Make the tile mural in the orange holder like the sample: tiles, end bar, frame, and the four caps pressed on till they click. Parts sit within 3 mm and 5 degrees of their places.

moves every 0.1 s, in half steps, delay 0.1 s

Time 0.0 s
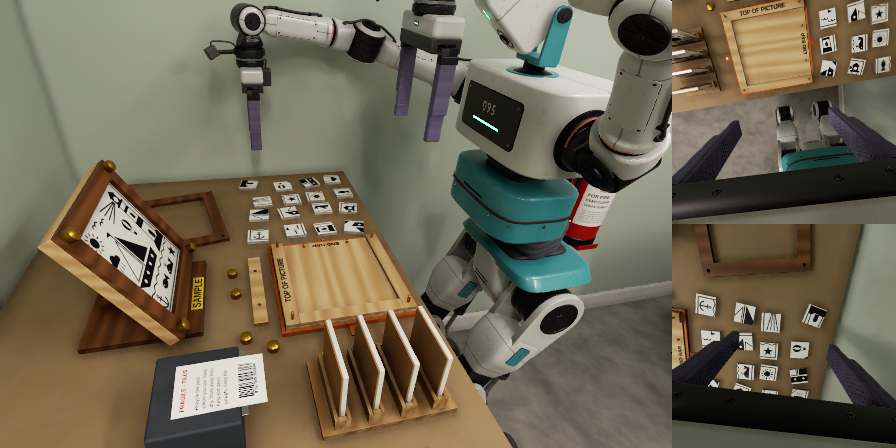C533 R454591492500600500481500598128e522535522 L537555420500600500481500598128e583503362

hold
R500494500 L500494500
R500480500e500482500 L500480500e500482500
R500464500e500464500 L500464500e500464500
R500454500e500456498 L500454500e500456500
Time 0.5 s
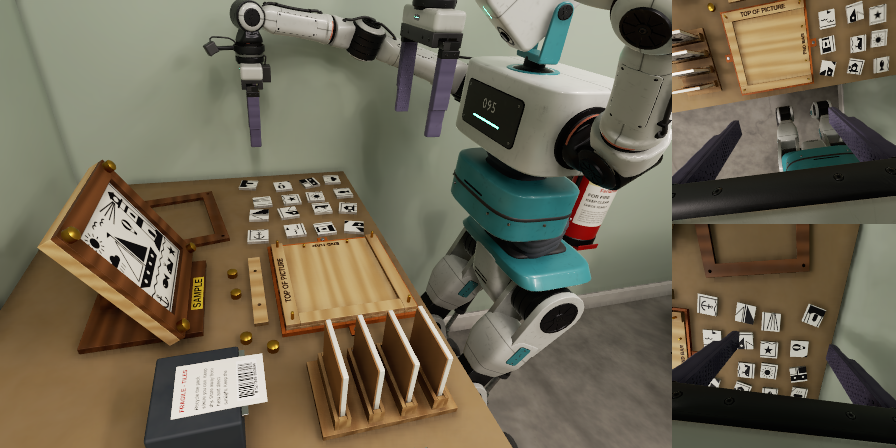C533 R454587492500600500481500598128e522534522 L537552419500600500481500598128e583501362

R500454500e501456496 L500454500e500456502
R500458498e500458500 L500458500e500458500
R500470500e500462506 L500470500e499462496
R500488500
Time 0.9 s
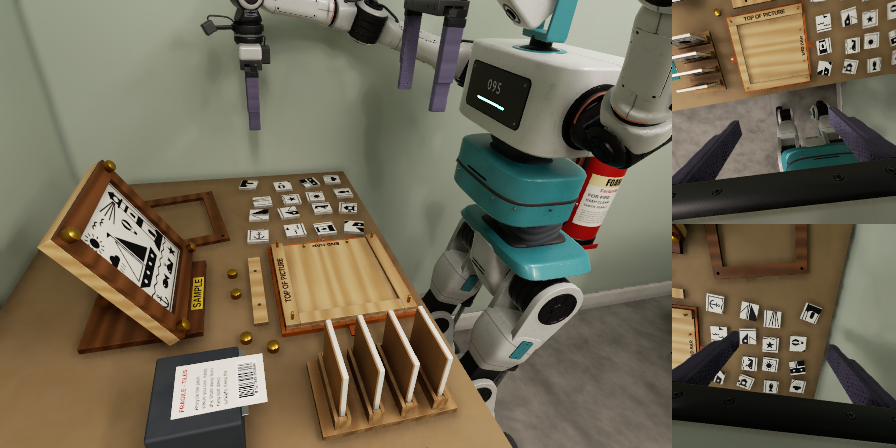C533 R454578491500600500481500598128e522524522 L537542419500600500481500598128e583491362

hold
hold
hold
hold
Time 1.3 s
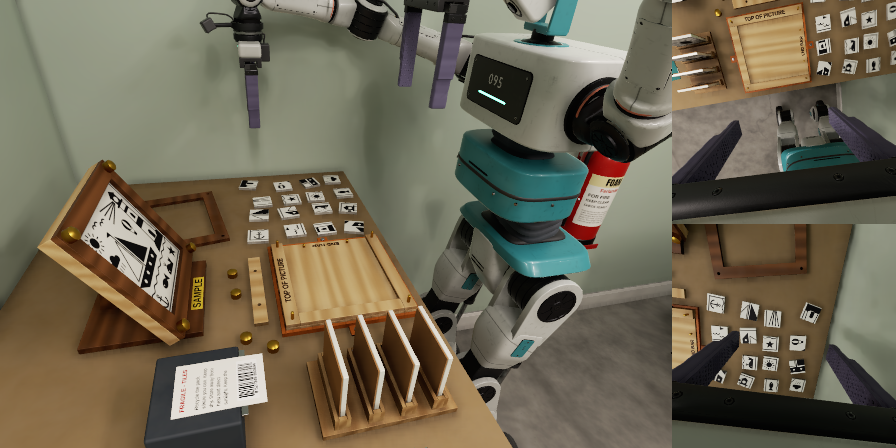C533 R454577491500600500481500598128e522522522 L537542419500600500481500598128e583489362

hold
B500500504
B500500511
B500500519
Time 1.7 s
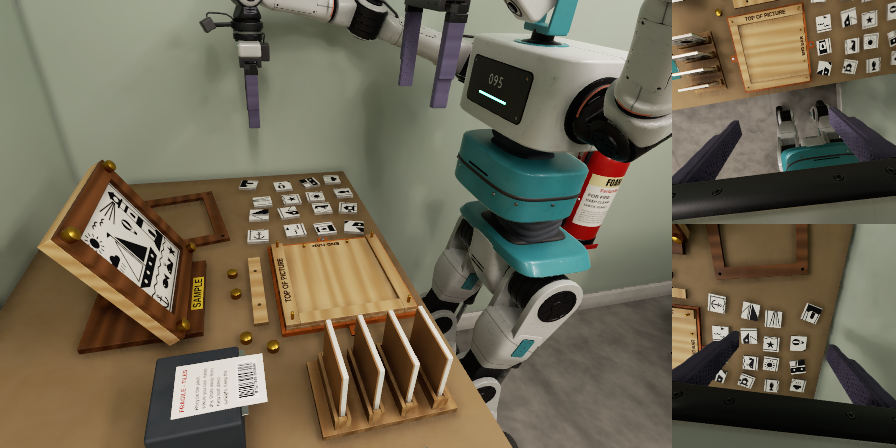C533 R454577490500600500480500598128e522522522 L537542419500600500480500598128e583489362

B500500526
B500500534
B500500541
R501500498 L501500498 B500500547
